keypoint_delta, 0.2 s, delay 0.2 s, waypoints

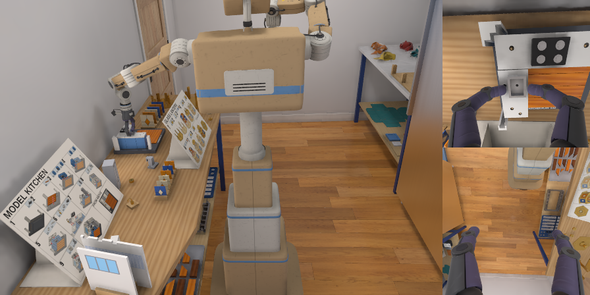R 235 560 1833, 0 100 0, -100 0 7, 126, tips 0 -74 146, 0 74 147. L -553 858 1754, -1 100 -1, 7 1 100, 33, tips 0 26 130, 0 -23 131. Base. Camera 959, -3 49 87, 100 7 0

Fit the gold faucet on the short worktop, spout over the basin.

R500500499500500501500500501 L500483500500499505499500496t500499500i500499500
